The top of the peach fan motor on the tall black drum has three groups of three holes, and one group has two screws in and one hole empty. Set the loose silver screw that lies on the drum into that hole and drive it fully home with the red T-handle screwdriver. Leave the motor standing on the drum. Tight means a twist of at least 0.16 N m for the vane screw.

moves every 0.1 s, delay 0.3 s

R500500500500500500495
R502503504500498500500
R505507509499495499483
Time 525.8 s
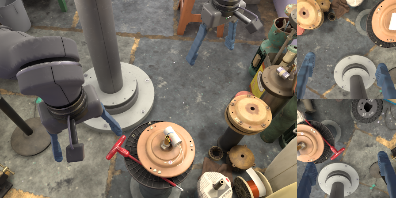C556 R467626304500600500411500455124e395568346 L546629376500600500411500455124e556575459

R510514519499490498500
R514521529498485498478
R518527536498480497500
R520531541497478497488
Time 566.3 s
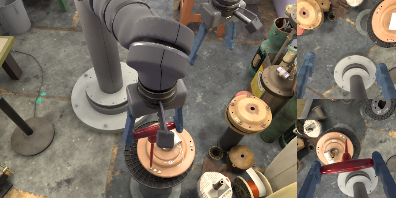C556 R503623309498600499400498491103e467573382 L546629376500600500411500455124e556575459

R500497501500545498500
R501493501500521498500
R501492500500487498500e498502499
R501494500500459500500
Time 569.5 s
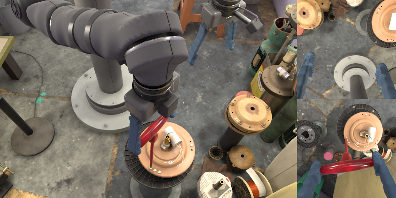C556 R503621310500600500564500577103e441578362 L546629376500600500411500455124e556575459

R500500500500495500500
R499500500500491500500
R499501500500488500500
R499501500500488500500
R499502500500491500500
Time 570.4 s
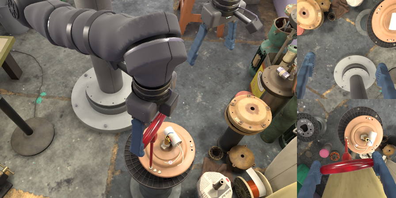C556 R502622310500600500551500586103e440578362 L546629376500600500411500455124e556575459

R500503501500543499500
R501502501500559500500e510507512
R501502502500565500500e513507515
R501502502500567500500
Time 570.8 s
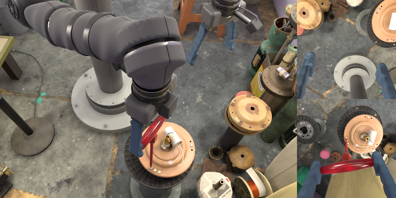C556 R502623310501600500567500574103e440578363 L546629376500600500411500455124e556575459

R501502501500568499500
R501502501500568499500
R502502501500568499500
R502502501500568499500
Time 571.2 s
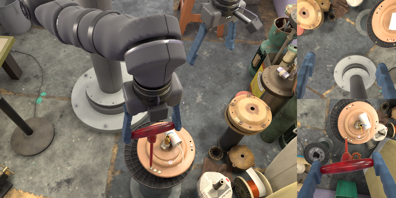C556 R503623310501600499600499507103e445580367 L546629376500600500411500455124e556575459

R502502500501568499500
R502502500501568499500
R502502500500568499500
R501502500500568499500
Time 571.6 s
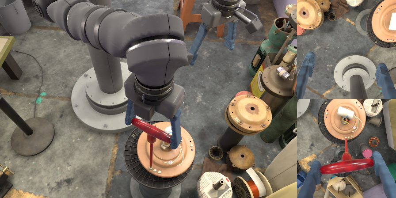C556 R503623310500600498576499435103e450580372 L546629376500600500411500455124e556575459

R501502500500568499500
R500502499500568499500
R501502499500568499500
R500502499501568499500
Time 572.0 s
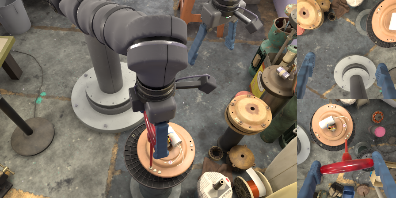C556 R504623310500600498517499401103e455579375 L546629377500600500411500455124e556575459

R500502499501568499500
R499502500501567499500
R500502500501567499500e513491507
R500502500501567499500e512491506
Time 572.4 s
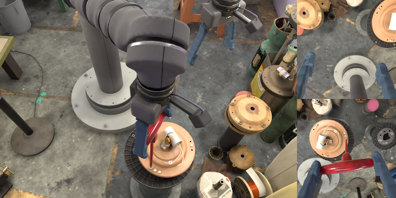C556 R503623309500600498434498425103e462577380 L546629376500600500411500455124e556575459

R500502500501567498500e511491506
R500502501501567498500e512491507
R500501501501564498500
R500497501501546498500
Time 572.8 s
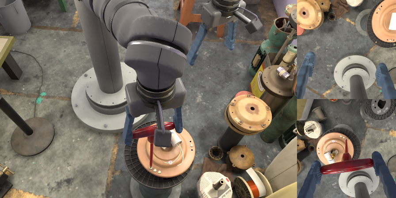C556 R503623309498600499400498493103e467573383 L546629376500600500411500455124e556575459

R500493500500521498500
R501492500500487498500
R501494500500459500500
R501497500500442501500
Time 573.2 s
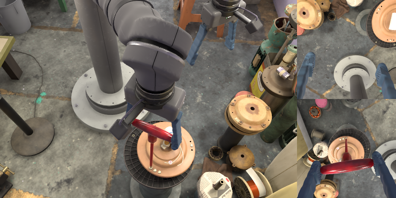C556 R503623309499600500412499547103e470571384 L546629376500600500411500455124e556575459

R501498500500435501500
R501498501500433500500e486511491
R501499501500433500500
R500500501500433500500
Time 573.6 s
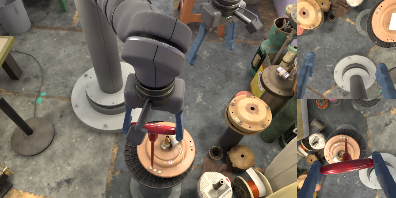C556 R503621309500600500400500505103e469571384 L546629376500600500411500455124e556575459

R501499501500433500500
R500499501500433500500
R500499502500433501500
R499499501500433501500e483508488
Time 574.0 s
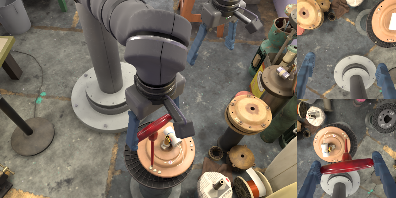C556 R504621309500600499433499426103e463576380 L546629376500600500411500455124e556575459

R500499501500433500500e482507486
R499500501500433500500
R499501501501433500500
R499501501500433500500
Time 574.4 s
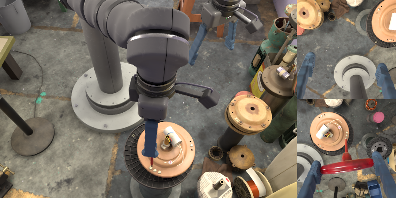C556 R504620310500600498505498400103e458578377 L546629376500600500411500455124e556575459

R499500501500433500500
R498500501500433500500
R498501500500433500500
R498501500500433500500
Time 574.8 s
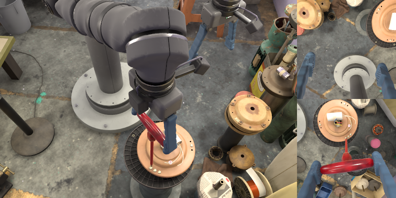C556 R503621310500600498574499433103e452580372 L546629376500600500411500455124e556575459

R499501499500433500500
R499501499500433500500
R499501499500433501500
R499501499500433500500
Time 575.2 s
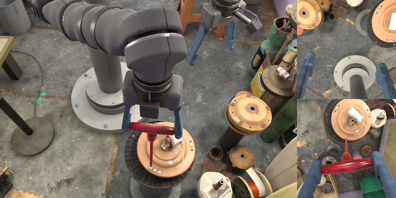C556 R503621310501600499600499505103e446580368 L546629376500600500411500455124e556575459

R499500499500436500500
R499500499501455500500
R500500499501476500500
hold
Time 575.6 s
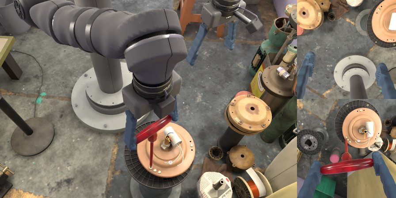C556 R503621310501600499568500574103e441578363 L546629376500600500411500455124e556575459

R500500500
hold
hold
R499501500500493500500
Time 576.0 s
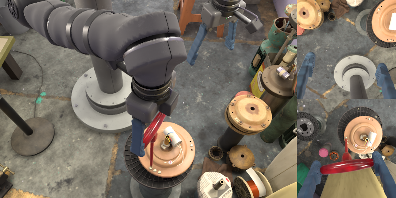C556 R502621310501600500551500586103e440577362 L546629376500600500411500455124e556575459

R498502500500487500500
R499503500500487500500
R499504500
R500505500
R499506500500503500500
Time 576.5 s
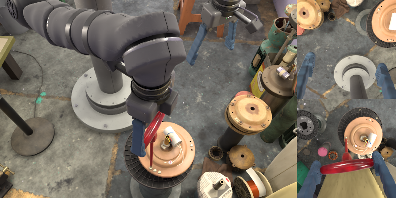C556 R502622310501600500543500590103e439578361 L546629376500600500411500455124e556575459

R500504500500522500500
R500503501500544500500
R501502502500561500500e510508512
R501502502500568500500e512509515
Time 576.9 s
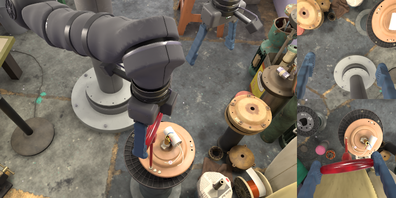C556 R502623310501600500541500591103e439578361 L546629376500600500411500455124e556575459

R501502502500570500500
R501502501500570500500
R501502501500570499500
R501502501500570499500
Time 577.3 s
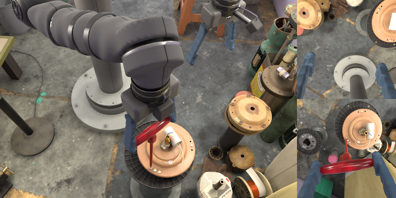C556 R502623310501600499589499546103e443580365 L546629376500600500411500455124e556575459

R502502501501570499500
R502502501501570499500
R502502500501570499500
R502502500500570499500
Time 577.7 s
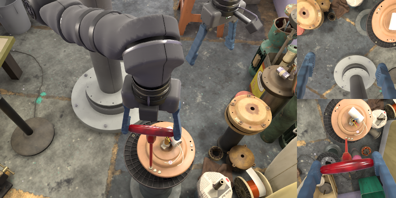C556 R503623310501600498594499467103e448581370 L546629376500600500411500455124e556575459

R502502500500570499500
R501502500500570499500
R501502499501570499500
R500502499501570499500
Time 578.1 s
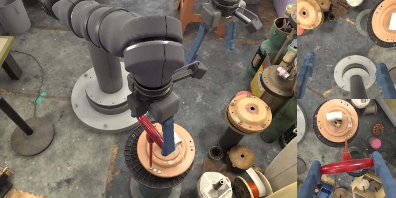C556 R503623310501600498542498409103e454580375 L546629377500600500411500455124e556575459

R500502499501570499500
R500502499501570499500
R500502499501570499500
R500502500501570499500e514490508
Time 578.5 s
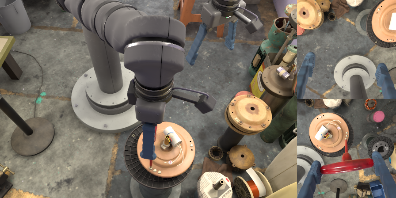C556 R503623309500600498463498407103e460578379 L546629376500600500411500455124e556575459

R499502500501570499500e513491508
R499502501501570499500e513490507
R499502501501570498500
R500501501501566498500
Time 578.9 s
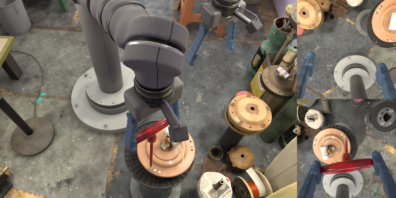C556 R503623309499600498407499463103e465575383 L546629376500600500411500455124e556575459

R500497501501547498500
R501493501501522498500
R502492500500487499500
R501494500500460500500
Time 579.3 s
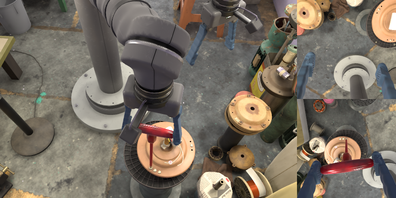C556 R502623309499600499409499540103e470571385 L546629376500600500411500455124e556575459

R501497499499442501500e488509492
R500499500500435501500e486511491
R501499500500433500500e485511490
R501499501500433500500e486510491
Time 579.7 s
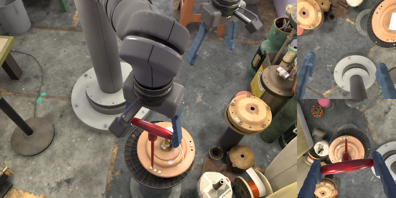C556 R503621309500600499403500526103e469572384 L546629376500600500411500455124e556575459

R501499501500433500500e486509491
R501498502500433500500e485509490
R500499502500433501500
R500499501500433500500
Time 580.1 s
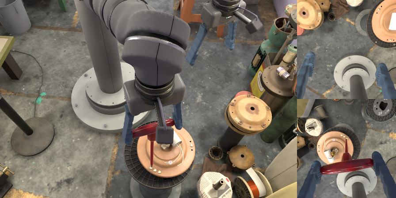C556 R503621309500600499413499451103e464575381 L546629376500600500411500455124e556575459

R500499501500433500500
R499500501500433500500
R499500502500433501500
R499500501500433501500
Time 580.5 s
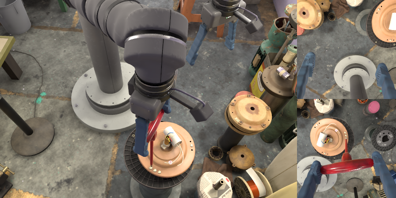C556 R503620310500600498473498404103e459578378 L546629376500600500411500455124e556575459

R499500501500433500500
R499501500500433500500
R498501500500433500500
R499501500500433500500
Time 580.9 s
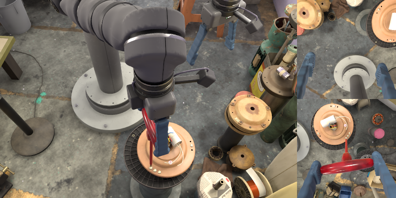C556 R503620310500600498549499413103e454580374 L546629376500600500411500455124e556575459

R498501500500433500500
R498501500500433500500
R498501500500433500500
R499501499500433500500
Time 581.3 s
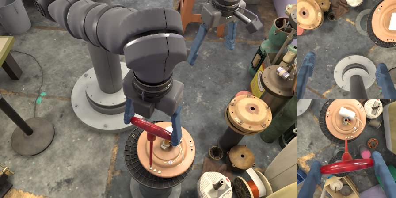C556 R503621310501600499596499474103e447580369 L546629376500600500411500455124e556575459

R499501499500433500500
R499500499500436500500
R499500499500455500500
R500500499500476500500
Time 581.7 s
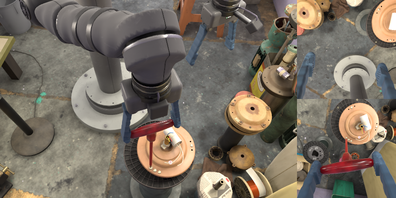C556 R502621310501600499591500541103e443580366 L546629376500600500411500455124e556575459

hold
hold
hold
hold
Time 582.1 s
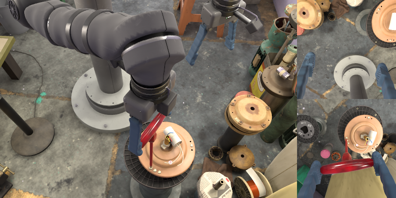C556 R502621310501600499554500584103e440578362 L546629376500600500411500455124e556575459

R500500500501495500500
R501501499501490501500
R501502499501491501500
R501504499
R500505500
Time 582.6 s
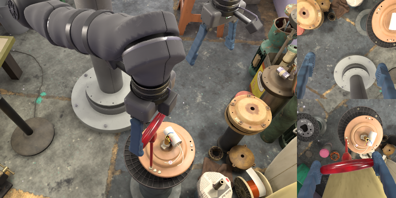C556 R502622310501600500550500586103e440578362 L546629376500600500411500455124e556575459

R500506500500503499500
R500505500500522500500
R500502501500544500500
R501502501501560500500
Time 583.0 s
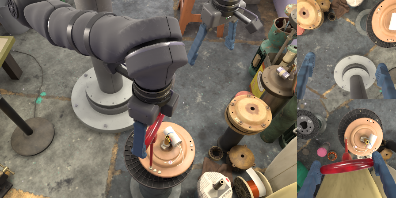C556 R502623310500600501545499589103e440577361 L546629376500600500411500455124e556575459

R501502502500567500500
R501502502501569500500e512506514
R501502502501570500500
R501502502501570500500
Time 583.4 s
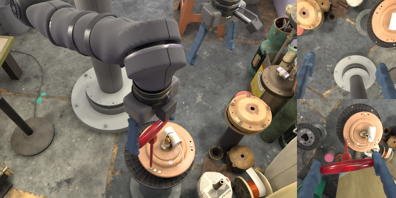C556 R503623310500600500581499558103e442578364 L546629376500600500411500455124e556575459

R502502501501570500500
R502502501501570500500
R502502501501570500500
R502502500500569500500
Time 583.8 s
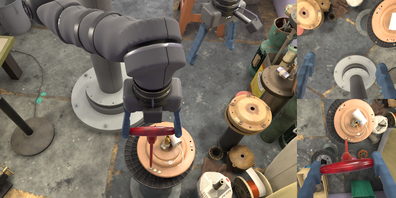C556 R503623310501600500598499482103e447580368 L546629376500600500411500455124e556575459

R501502500500569500500
R501502499500569500500
R501502499501570500500
R500502499501570500500
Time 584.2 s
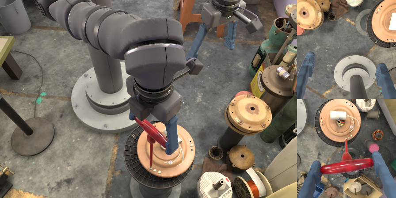C556 R503623310501600500555499416103e452580373 L546629377500600500411500455124e556575459

R500502499501570500500
R500502500501569500500
R500502500501569500500
R500502500501569500500
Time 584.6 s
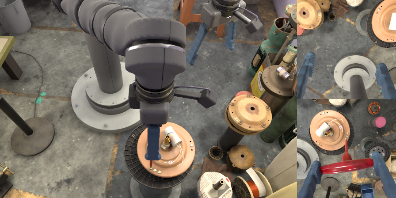C556 R504623309501600499487499401103e457579376 L546629376500600500411500455124e556575459

R499502500501569499500
R499502500501569499500e512491507
R499502501501569499500
R499502500501569499500
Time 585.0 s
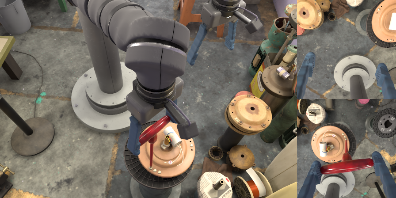C556 R503623309499600498414498449103e464575381 L546629376500600500411500455124e556575459

R499501501501566499500
R500497501501547498500
R500493501500522499500
R501492500500487499500
